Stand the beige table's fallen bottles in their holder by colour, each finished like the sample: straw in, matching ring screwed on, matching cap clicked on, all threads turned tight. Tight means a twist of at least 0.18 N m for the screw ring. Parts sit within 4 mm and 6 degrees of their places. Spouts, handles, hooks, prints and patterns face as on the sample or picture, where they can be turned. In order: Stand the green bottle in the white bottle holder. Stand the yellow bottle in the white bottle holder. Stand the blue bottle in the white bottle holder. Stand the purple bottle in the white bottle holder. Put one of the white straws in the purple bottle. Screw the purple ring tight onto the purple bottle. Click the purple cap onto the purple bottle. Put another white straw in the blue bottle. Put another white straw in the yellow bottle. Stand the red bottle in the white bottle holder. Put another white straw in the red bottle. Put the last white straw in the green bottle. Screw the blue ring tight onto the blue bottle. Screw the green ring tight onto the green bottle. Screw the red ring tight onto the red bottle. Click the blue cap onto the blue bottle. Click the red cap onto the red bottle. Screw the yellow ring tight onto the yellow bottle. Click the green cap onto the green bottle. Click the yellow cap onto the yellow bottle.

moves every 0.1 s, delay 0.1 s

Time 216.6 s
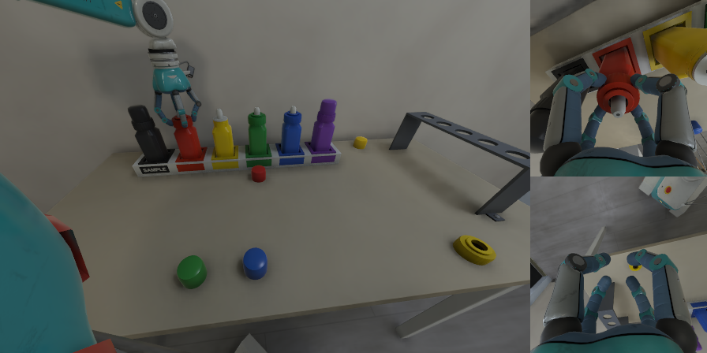C538 R613519257500600500440500580033t500477623i523500623m500523623r477500623e630464187 L444540372501600500591499542044t500528622i529500622m500471623r471500622e391469325 E538538

L500501499500547500500
L500500499500546499500
L499500499500546499500
L499500499500547500500
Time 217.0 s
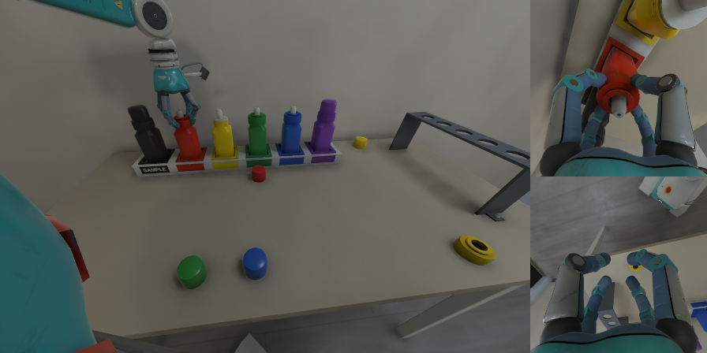C538 R613519257500600500440500580033t500477623i523500623m500523623r477500623e630464187 L444540372501600501594499466044t500528622i529500622m500471623r471500622e391468325 E538538

L500500499500547500500
L500501499500547500500
L499500499500546499500
L499500499499544499500
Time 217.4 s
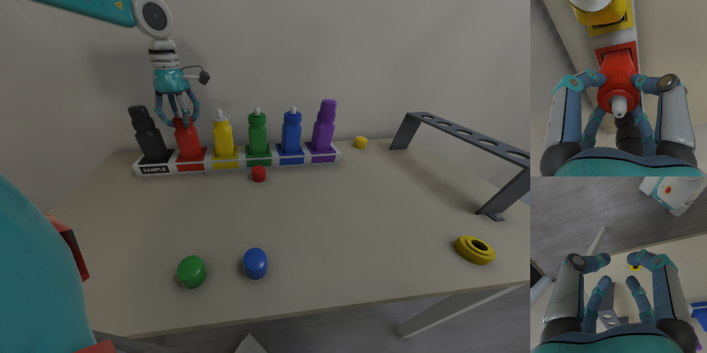C538 R613519257500600500440500580033t500477623i523500623m500523623r477500623e630464187 L444540372501600501550500413044t500528622i529500622m500471623r471500622e391468325 E538538

L499500499499534500500
L500500499500524500500
L500500499500518500500
L499500499500516500500
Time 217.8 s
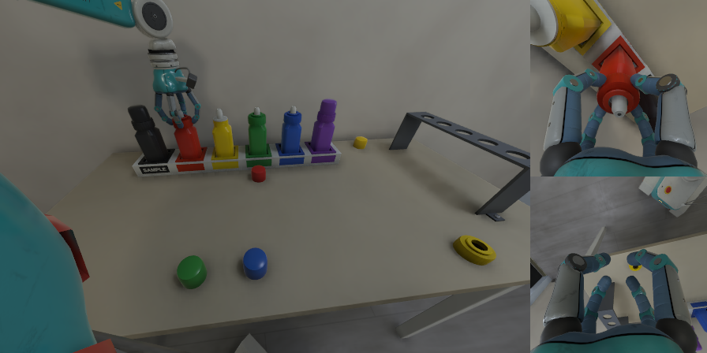C538 R613519257500600500440500580033t500477623i523500623m500523623r477500623e630464187 L444540372501600501514501401044t500528622i529500622m500471623r471500622e391468325 E538538

L499500500500517500500
L500500500499517500500
L500500499499516500500
L499500499500516500500
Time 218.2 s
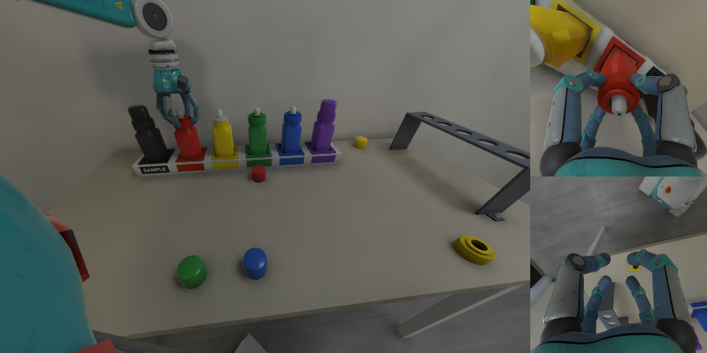C538 R613519257500600500440500580033t500477623i523500623m500523623r477500623e630464187 L444540372501600500489500401044t500528622i528500622m500471623r471500622e391468325 E538538

L499500499500517500500
L500500499500517500500
L500499500500499500500
L499499500500492500500
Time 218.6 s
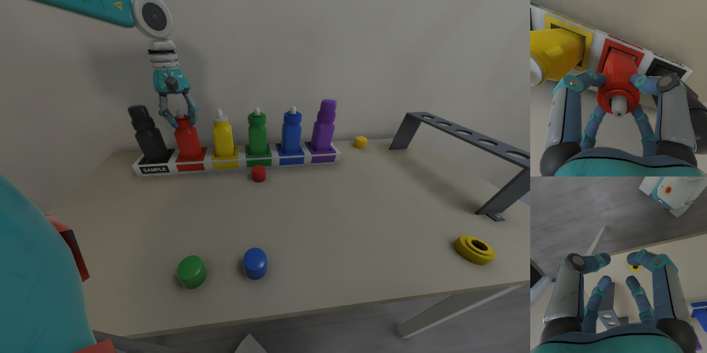C538 R613519257500600500440500580033t500477623i523500623m500523623r477500623e630464187 L444541372501600501469501405044t500528622i528500622m500471623r471500622e391468325 E538538

hold
L499499499
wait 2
Lt500471485i461500476m501540475r539500476
Lt500487495i481500493m500520493r519500493
Lt500501500i500500501m500500501r500500501
Lt500502500i501500500m500498500r498500500
Lt500503500i502500500m500497500r498500500
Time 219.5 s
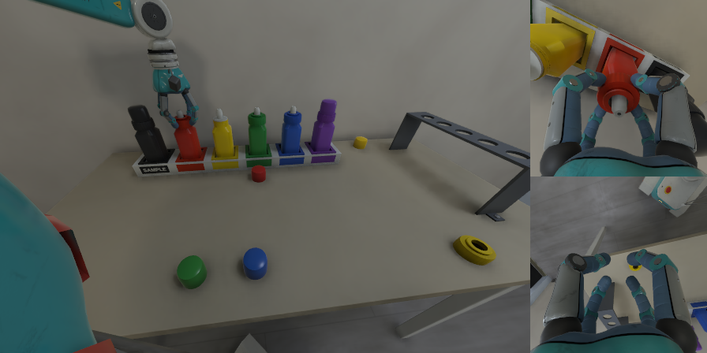C538 R613519257500600500440500580033t500477623i523500623m500523623r477500623e630464187 L444540372501600501475501403046t500529622i530500623m500470623r470500623e391468325 E538538

Li502500499r498500499
hold
hold
L500498500t500501500i502500500m500498500r498500500
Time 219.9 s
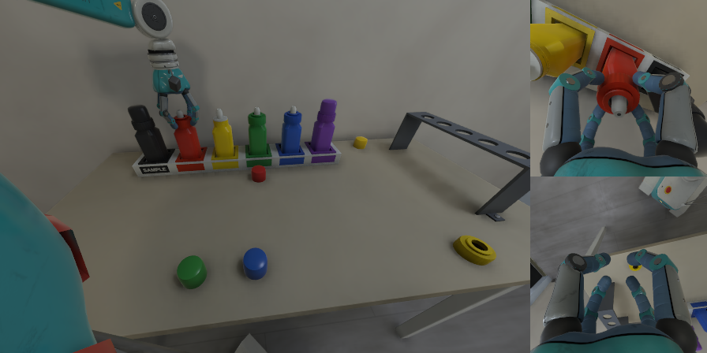C538 R613519257500600500440500580033t500477623i523500623m500523623r477500623e630464187 L444541372501600501475501403052t500532623i532500622m500467623r467500623e391468325 E538538

L500490500t500504501i504500501m500496500r496500501
L500481499i504500501
L504471494500499500500
L509465487500497500500t500501500i501500500m500500499r499500500
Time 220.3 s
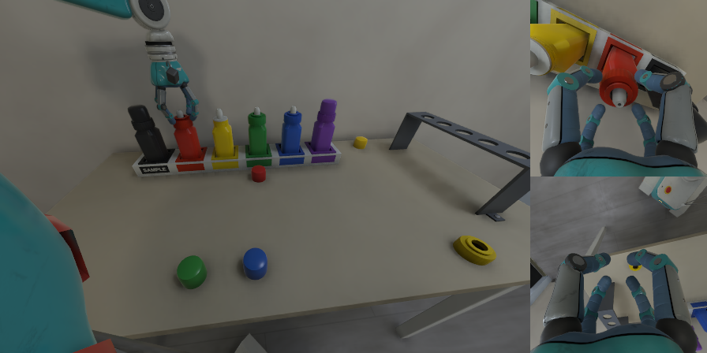C538 R613519257500600500440500580033t500477623i523500623m500523623r477500623e630464187 L444536372501600501475501403058t500535623i535500623m500464623r464500623e390466324 E538538

L520475474500494500500m500501500r501500500
L531493460500492500500r501500500
L537507454500491500500
L540512453500490500500
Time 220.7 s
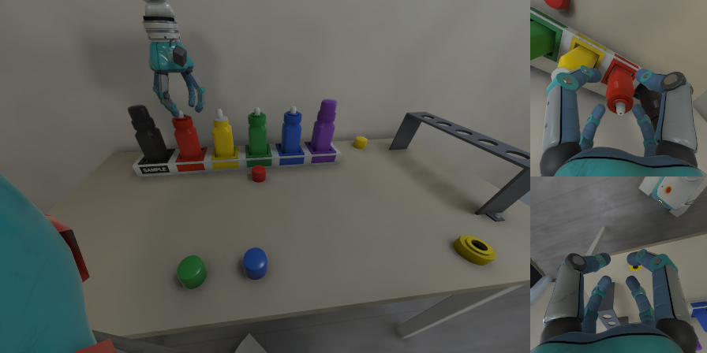C538 R613519257500600500440500580033t500477623i523500623m500523623r477500623e630464187 L455528359501600501485501401058t500536623i536500623m500464623r464500623e390462324 E538538

L541514453499489500500
L542514453499489500500
L542514453500489500500
L541513452500489500500
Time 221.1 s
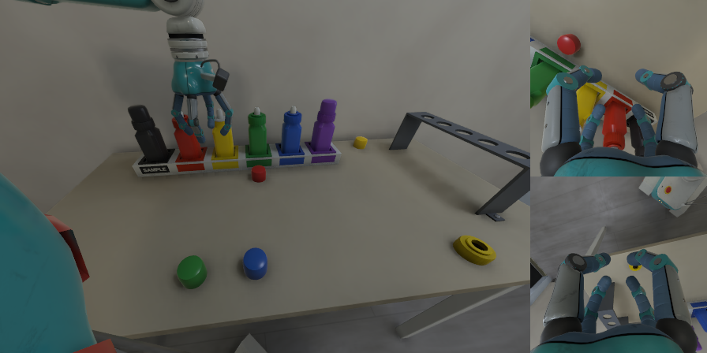C538 R613519257500600500440500580033t500477623i523500623m500523623r477500623e630464187 L473535338501600500500500400058t500536623i536500623m500464623r465500623e399474330 E538538

L540513451500489500500
L539514451500490500500
L536514448500489500500
L532515445500489500500
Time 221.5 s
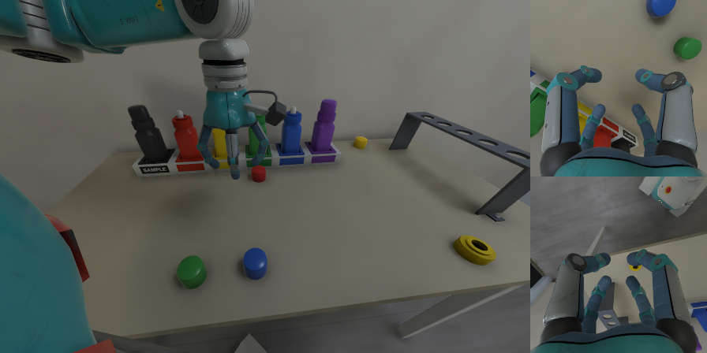C538 R613519257500600500440500580033t500477623i523500623m500523623r477500623e630464187 L492542314500600500518500402058t500536623i536500623m500464623r465500623e423494335 E538538

L527517443500489500500e550531494
L522520441500488500500e549522493
L507527456500490500500e528513494
L491534476500493500500e499513492
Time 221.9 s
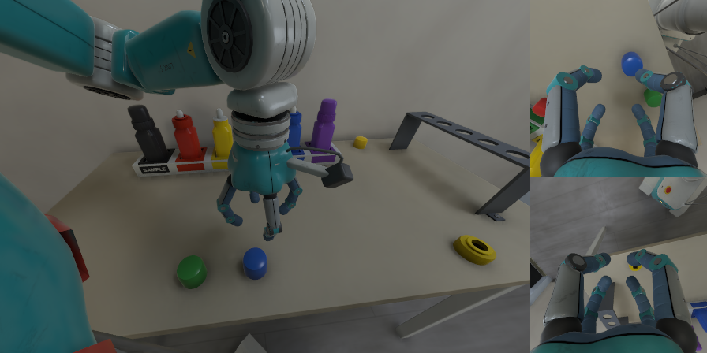C538 R613519257500600500440500580033t500477623i523500623m500523623r477500623e630464187 L501550292500600500532500405058t500536623i536500623m500464623r465500623e439503333 E538538

L487532490
L492523496500498500500
L498512499
hold
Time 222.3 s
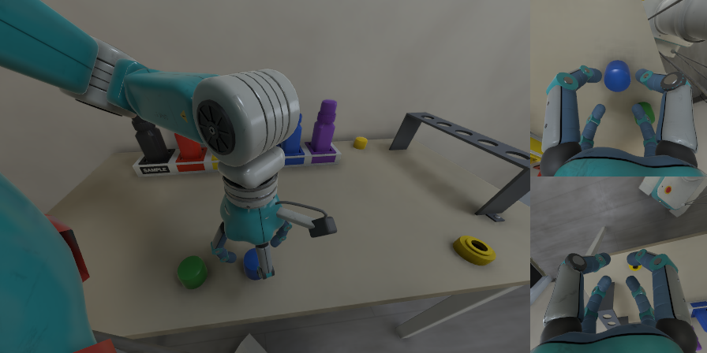C538 R613519257500600500440500580033t500477623i523500623m500523623r477500623e630464187 L498562288499600500537500407058t500536623i536500623m500464623r465500623e438509330 E538538

hold
hold
L501509500
L502519500499500499500
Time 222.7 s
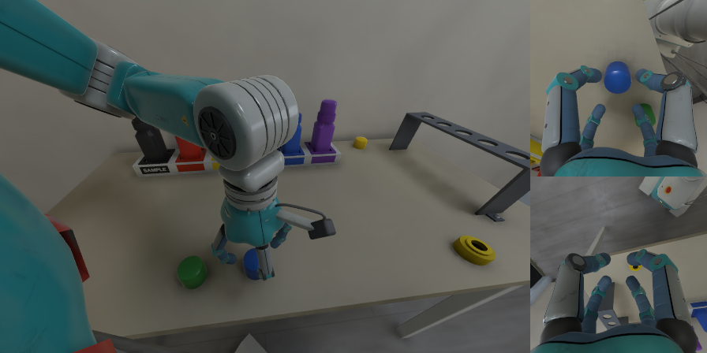C538 R613519257500600500440500580033t500477623i523500623m500523623r477500623e630464187 L498565289500600500537500407058t500536623i536500623m500464623r465500623e438510329 E538538

L500522500
L499518500
L500510499
L500503499
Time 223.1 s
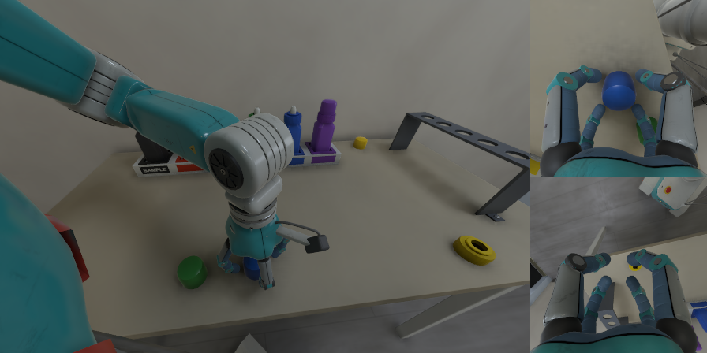C538 R613519257500600500440500580033t500477623i523500623m500523623r477500623e630464187 L499572289500600499537499407058t500536623i536500623m500464623r465500623e437512327 E538538

hold
Lt500496500i496500500m500504500r505500500
Lt500488500i488500500m500512500r512500500
Lt500488500m500512500r512500500
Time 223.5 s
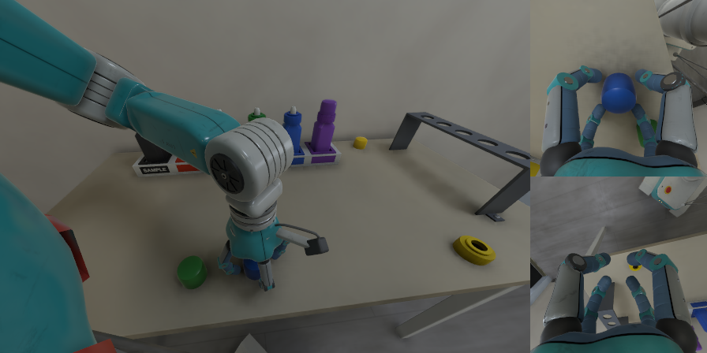C538 R613519257500600500440500580033t500477623i523500623m500523623r477500623e630464187 L499573289501600499537499407051t500532623i533500623m500468623r468500623e437512327 E538538

Lt500494500i494500500m500506500r502500500
Lt500495498i493500498m500508497r508500497
Lt500490495i485500494m500516493r517500493
Lt500484493i478500490m500524489r525500489
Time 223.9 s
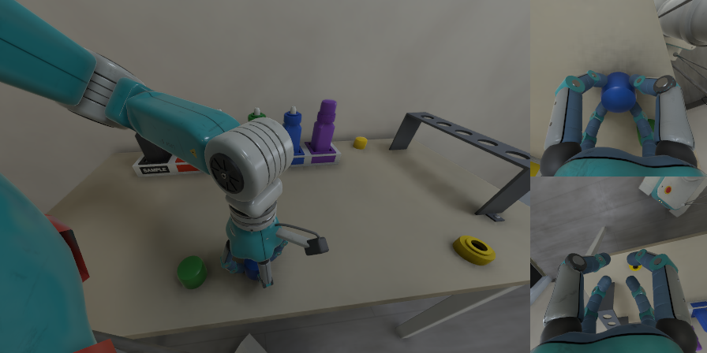C538 R613519257500600500440500580033t500477623i523500623m500523623r477500623e630464187 L499573289501600499537499407040t500526623i527500623m500473623r473500623e437512327 E538538

Lt500484493i478500490r523500490
Lm500522490
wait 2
L500489499t500478489i469500483m500531482r531500482
L500478501t500474485i464500477m500536476r536500476
L502467510500497500500t500473485m500537476r537500476
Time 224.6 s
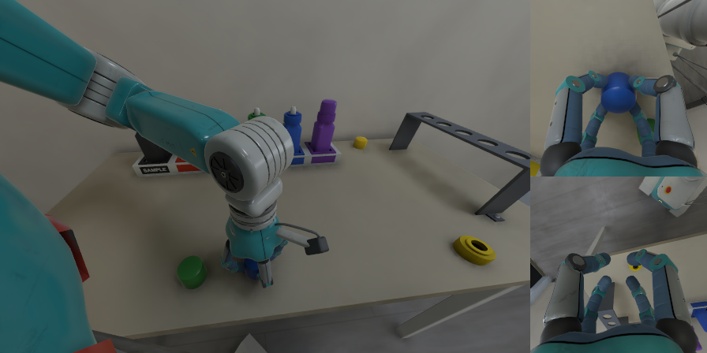C538 R613519257500600500440500580033t500477623i523500623m500523623r477500623e630464187 L499571288501600499537499407037t500525623i526500622m500474623r475500623e437512327 E538538

L505460521500493500500r537500476
L509461535500489501500i464500477
L512466546500485501500
L514470553500482500500
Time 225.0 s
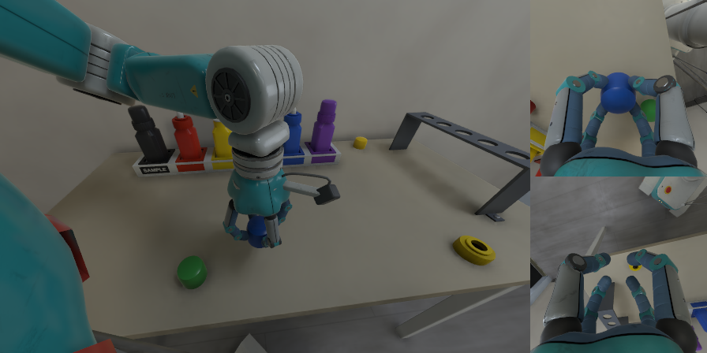C538 R613519257500600500440500580033t500477623i523500623m500523623r477500623e630464187 L501556297500600499545499411037t500525622i525500622m500475622r475500622e437503333 E538538

L515473556501481500500
L515475557501481500500
L515476558500481500500
L515476558500481500500
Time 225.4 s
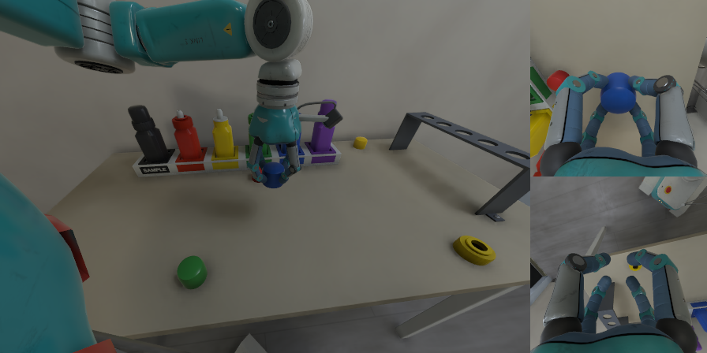C538 R613519257500600500440500580033t500477623i523500623m500523623r477500623e630464187 L507544322500600500568500427037t500525622i525500622m500475622r475500622e436493337 E538538

L514475558501481500500
L515475558501481500500
L515475557501481500500
L515476557501481500500
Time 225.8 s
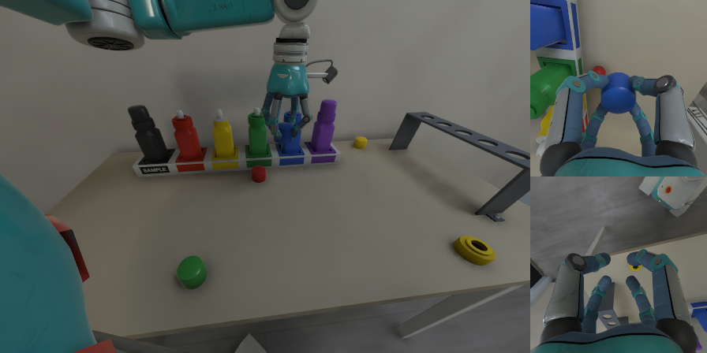C538 R613519257500600500440500580033t500477623i523500623m500523623r477500623e630464187 L514534347500600499586500450037t500525622i525500622m500475622r475500622e441485340 E538538

L514478556501481500500
L512485552501483500500
L511493545501485500500
L507503530501490500500
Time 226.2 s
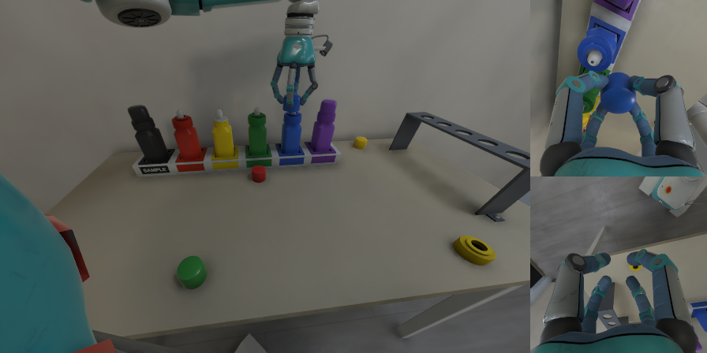C538 R613519257500600500440500580033t500477623i523500623m500523623r477500623e630464187 L520526372500600499597500475037t500525622i525500622m500475622r475500622e455478340 E538538

L503509515501495500500
L500508505
hold
hold
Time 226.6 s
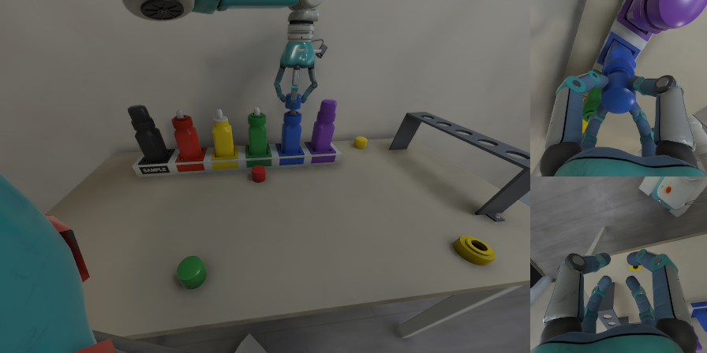C538 R613519257500600500440500580033t500477623i523500623m500523623r477500623e630464187 L522528380500600499599500485036t500525622i525500622m500475622r475500622e463476339 E538538

hold
hold
L501504500
L502509500
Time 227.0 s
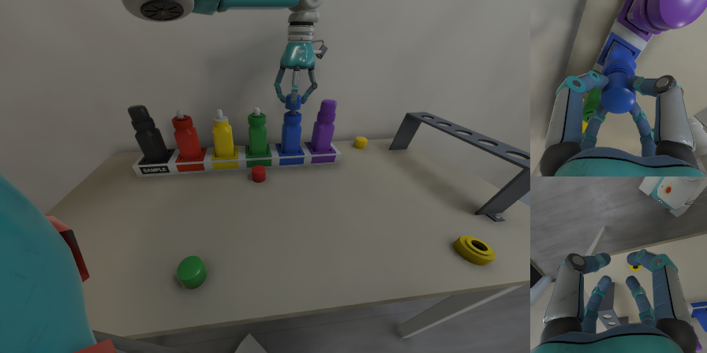C538 R613519257500600500440500580033t500477623i523500623m500523623r477500623e630464187 L522529381500600500599500485036t500525622i525500622m500475622r475500622e463477339 E538538

L501509499
L500507499
hold
hold
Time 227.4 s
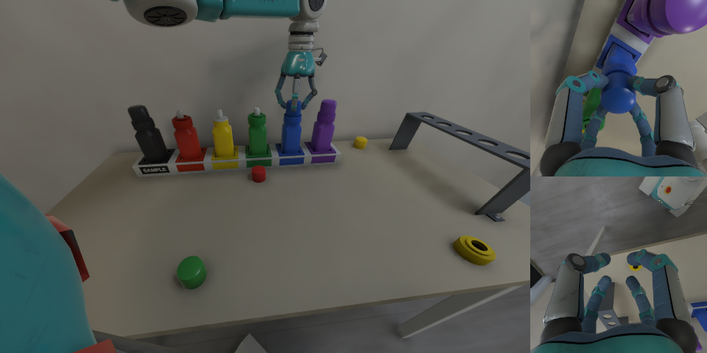C538 R613519257500600500440500580033t500477623i523500623m500523623r477500623e630464187 L523533381500600500599500485036t500525622i525500622m500475622r475500622e464478338 E538538

hold
L499500500t500470481i459500470m500541470r541500470
L499502500t500464473i454500458m500547458r546500458
L499505499t500464472i453500456m500547456r547500456
L499507499
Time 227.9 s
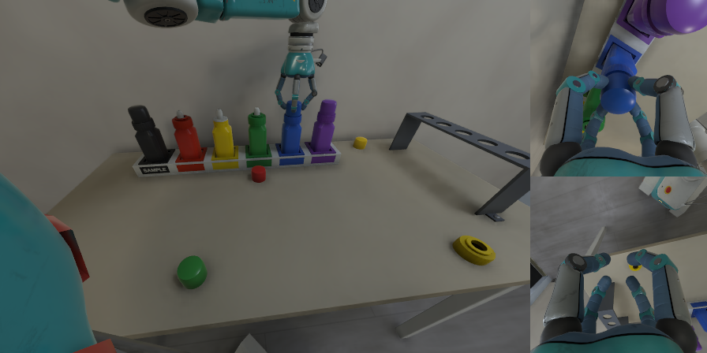C538 R613519257500600500440500580033t500477623i523500623m500523623r477500623e630464187 L523533381500600500599500485036t500524622i525500622m500475622r475500622e464479338 E538538

L499510500
L499512500500500500500
L499515499
L499516500
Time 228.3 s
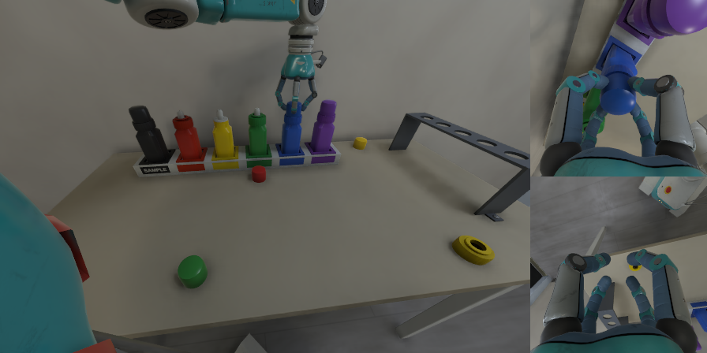C538 R613519257500600500440500580033t500477623i523500623m500523623r477500623e630464187 L523534381501600501599499485036t500524621i525500621m500475621r476500621e464479338 E538538

L499518500
L499519499i454500458
L499520499
hold
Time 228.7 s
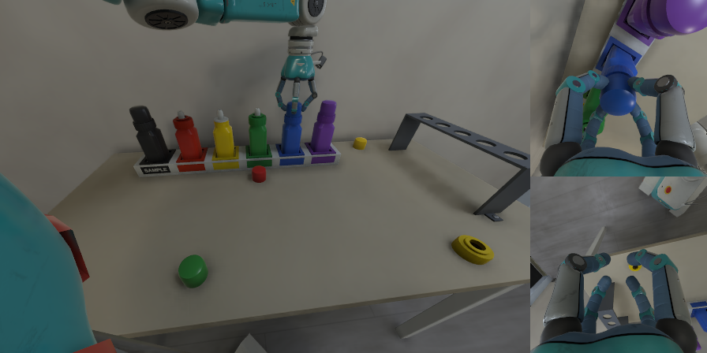C538 R613519257500600500440500580033t500477623i523500623m500523623r477500623e630464187 L523534381501600501599499485036t500524621i525500621m500475621r476500621e464479339 E538538

hold
L500503501t500480490i470500484m500530484r530500484
L499504500t500500501i499500501m500501501r501500501
Lt500501500i501500500m500499500r499500500
Lt500502500i501500500m500499500r499500500
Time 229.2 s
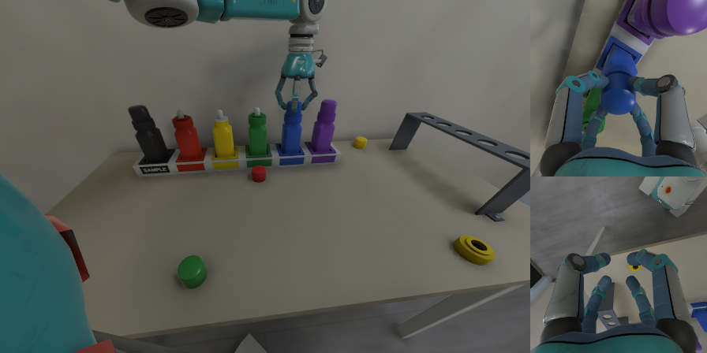C538 R613519257500600500440500580033t500477623i523500623m500523623r477500623e630464187 L523533381500600500599500485037t500525621i525500622m500474622r475500622e464479338 E538538

hold
L500501500t500499500m500501500r501500500
L500488499t500503500i502500500m500498500r498500500
L499475499i503500500m500497500
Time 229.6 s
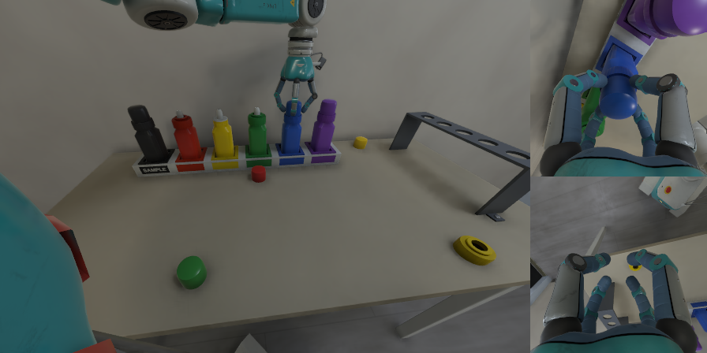C538 R613519257500600500440500580033t500477623i523500623m500523623r477500623e630464186 L523535381500600500599500485042t500527621i527500622m500472622r473500622e464479338 E538538

L500460500501501500500t500503499r498500499
L499456498502503500500t500503500i504500500m500496500r496500500
L490473487504507501500t500504501i505500501m500496501r495500501
L480496475506511502500t500504502m500496501r495500501
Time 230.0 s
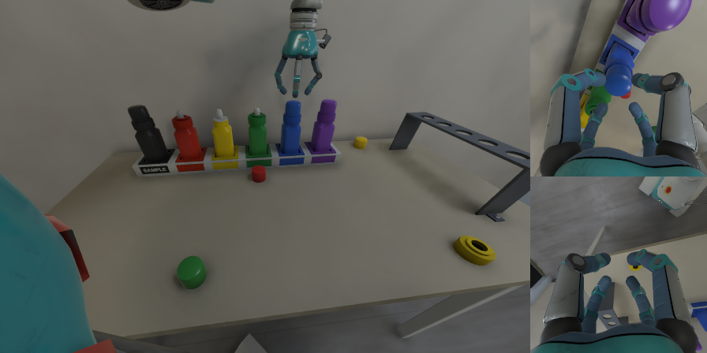C538 R613519257500600500440500580033t500477623i523500623m500523623r477500623e630464187 L523521381500600501599500483048t500530621i530500622m500469622r470500622e462473339 E538538

L473510467507513502500t500504502i504500501r496500501
L470520461507514502500m500498500
L468529457506514503500
L467535456506514504500r499500500e461520495
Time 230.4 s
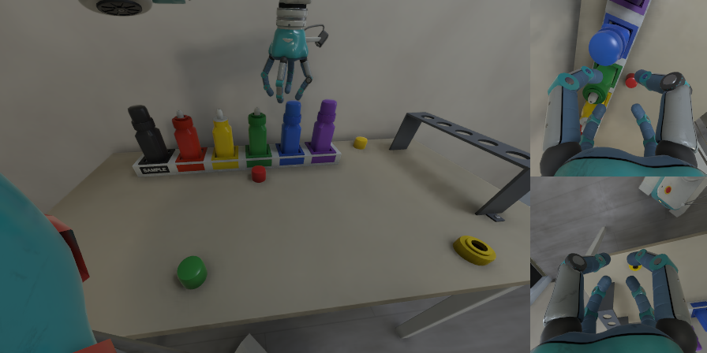C538 R613519257500600500440500580033t500477623i523500623m500523623r477500623e630464187 L513524368499599512594505466056t500535623i535500623m500466623r466500623e443476342 E538538

L470540459507514504500m500499500
L476546467507514504500
L483550478506513504500
L491549492504509503500
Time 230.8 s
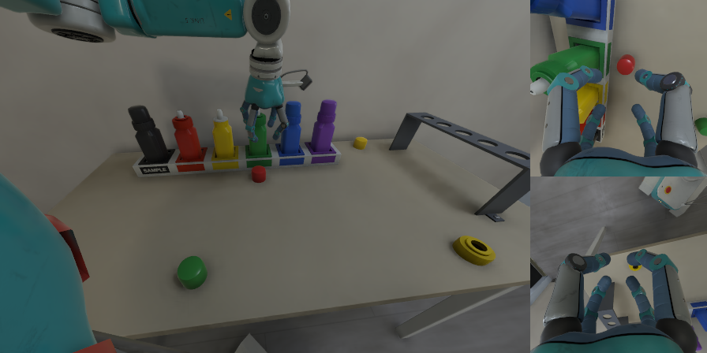C538 R613519257500600500440500580033t500477623i523500623m500523623r477500623e630464187 L500542351497597523584515448057t500535623i535500623m500465623r465500623e429485339 E538538

L496542502502505502500
L498530505
L499518505501501500500
L500507502
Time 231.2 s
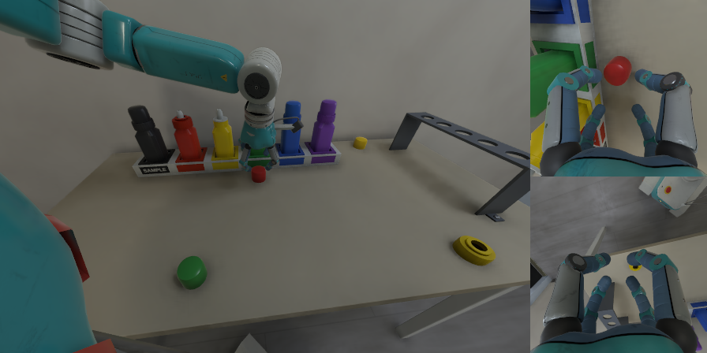C538 R613519257500600500440500580033t500477623i523500623m500523623r477500623e630464187 L497561351495596527578521441057t500535623i535500623m500465623r465500623e429493336 E538538

L500501500
hold
hold
L500504502
L501510505
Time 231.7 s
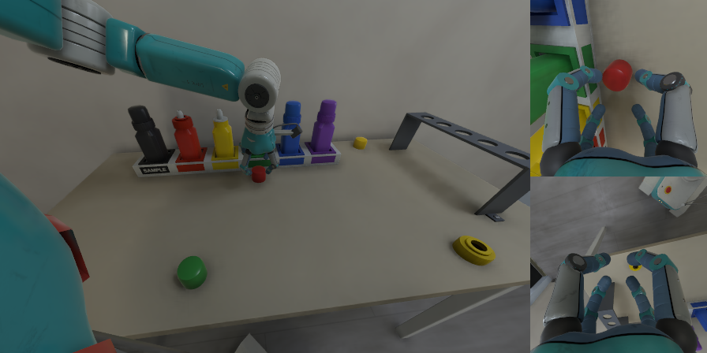C538 R613519257500600500440500580033t500477623i523500623m500523623r477500623e630464187 L498563352496596528578521441057t500535623i535500623m500465623r465500623e429494336 E538538

L501515506501500500500
L500517506
L499515505
L499510504
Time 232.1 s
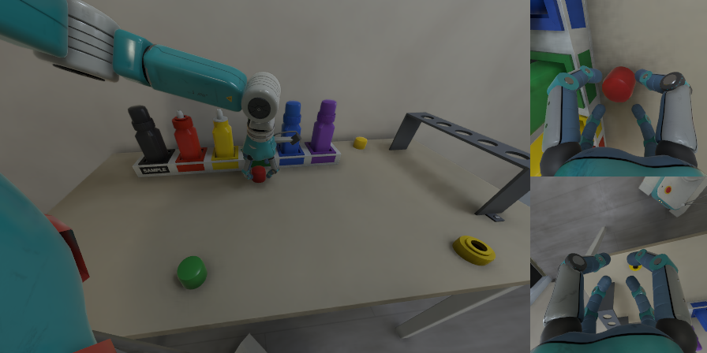C538 R613519257500600500440500580033t500477623i523500623m500523623r477500623e630464187 L498569354496596529578521441057t500535623i535500623m500465623r465500623e431497335 E538538

L500505502
hold
hold
L499498499t500495500i496500500m500504500r504500500
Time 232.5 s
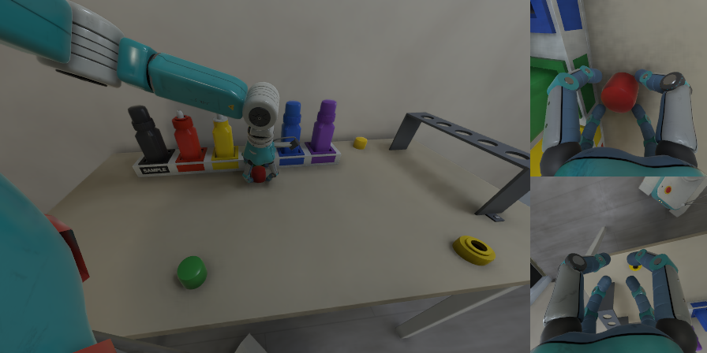C538 R613519257500600500440500580033t500477623i523500623m500523623r477500623e630464187 L498573355496596529578521441057t500535623i535500623m500465623r465500623e431498335 E538538

Lt500487500i488500500m500512500r512500500
Li488500500
Lt500494500i493500500m500510500r507500500
Lt500499499m500499500r500500499
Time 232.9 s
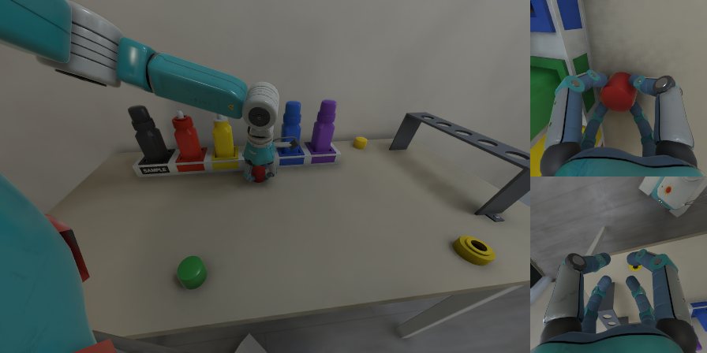C538 R613519257500600500440500580033t500477623i523500623m500523623r477500623e630464187 L498572355496596529578521441041t500526624i527500624m500471624r472500624e431498335 E538538

Lt500492497i491500497m500510497r509500497
Lt500485494i482500492m500518492r518500492
Lt500481492i476500489m500526488r525500489
hold
Li478500490m500524490
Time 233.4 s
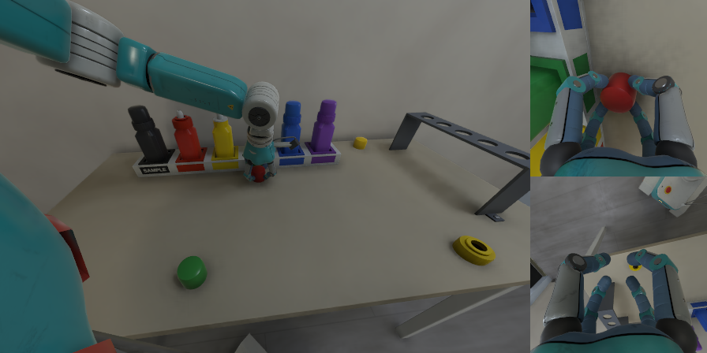C538 R613519257500600500440500580033t500477623i523500623m500523623r477500623e630464187 L498572355496596529578521441038t500525623i525500623m500473623r474500623e431498335 E538538

hold
hold
L500490497t500476487i469500482m500533482r532500482
L501479493t500471483i463500476m500538476r538500476
L502466490500498499500i463500475m500539475
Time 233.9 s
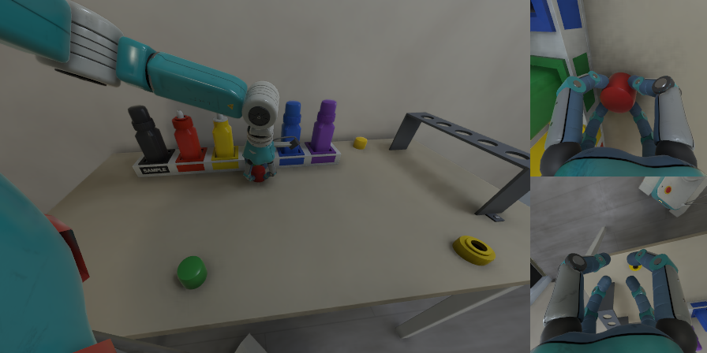C538 R613519257500600500440500580033t500477623i523500623m500523623r477500623e630464187 L498570354496596529578521441038t500524623i525500622m500473623r474500622e430496335 E538538

L501455489499496499500i463500476r538500475
L501446491499491500500
L499441496499485500500
L488442503498479499500
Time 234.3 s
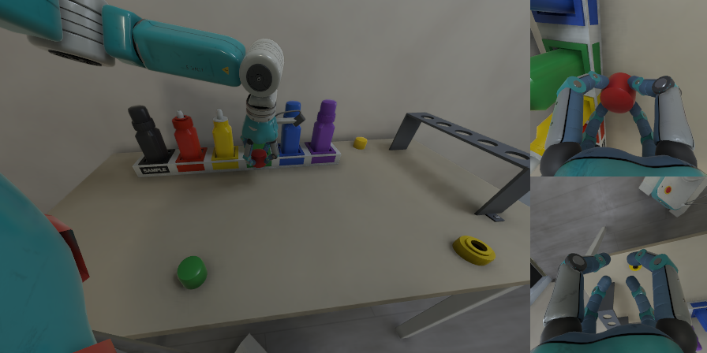C538 R613519257500600500440500580033t500477623i523500623m500523623r477500623e630464187 L499553351495596528582520447037t500524623i525500622m500473622r474500622e429490338 E538538

L474447510498474499500
L459458515499473500500
L450469519499474501500
L445478522499475501500
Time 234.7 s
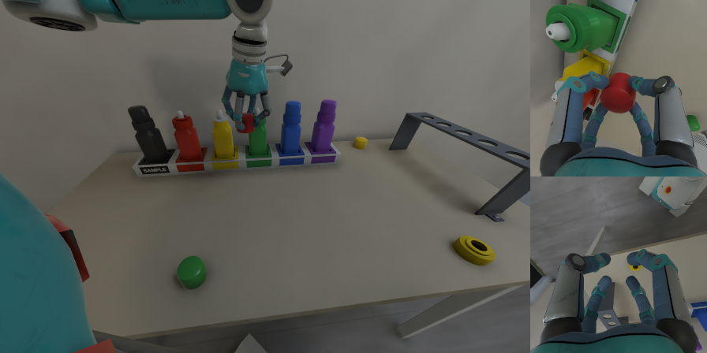C538 R613519257500600500440500580033t500477623i523500623m500523623r477500623e630464187 L488531354487597522596518479037t500524623i525500622m500473622r474500622e422479339 E538538

L443483523500476501500
L443487522501477501500
L445491521502479502500
L450497519502481502500
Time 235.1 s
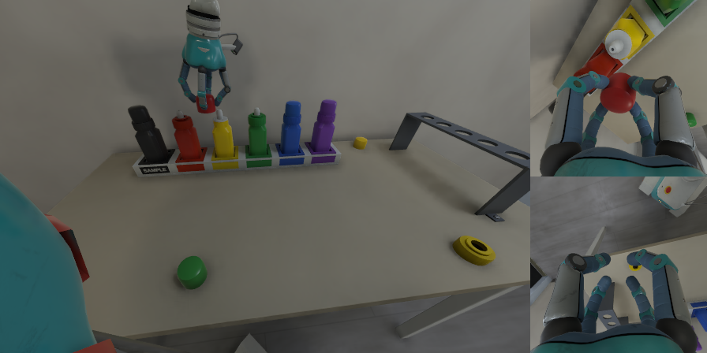C538 R613519257500600500440500580033t500477623i523500623m500523623r477500623e630464187 L464524364479597515597519514037t500524623i525500622m500473622r474500622e405469334 E538538

L458503517501484502500
L472509510501490502500
L486512505501495501500
L495508501
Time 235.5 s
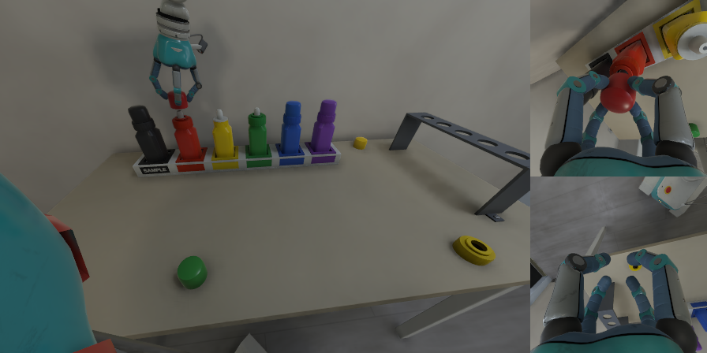C538 R613519257500600500440500580033t500477623i523500623m500523623r477500623e630464187 L446525371473596511591521537037t500524623i525500622m500473622r474500622e397465329 E538538

hold
hold
hold
hold
L500500500499500498500
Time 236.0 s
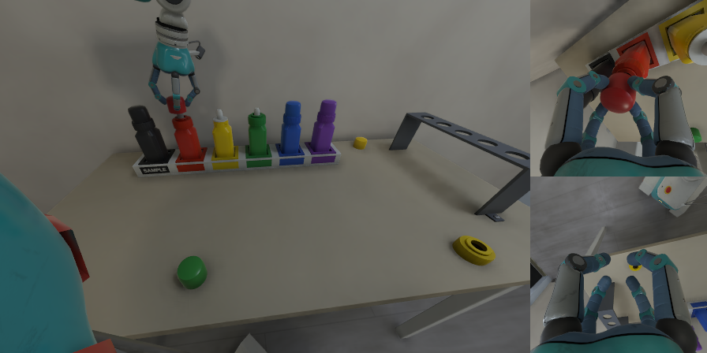C538 R613519257500600500440500580033t500477623i523500623m500523623r477500623e630464187 L444528372473596511590521538037t500524623i525500622m500473622r474500622e397465329 E538538

L500501501498500497500
L499501502497500496500
L500501501497500496500
L499504501498500497500
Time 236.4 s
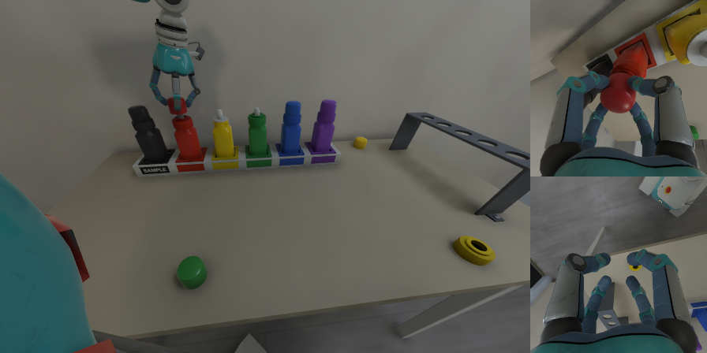C538 R613519257500600500440500580033t500477623i523500623m500523623r477500623e630464187 L445528372477597509591519538037t500524623i525500622m500473622r474500622e396465329 E538538

L499508500499500498500
L500509499
L500507499
hold
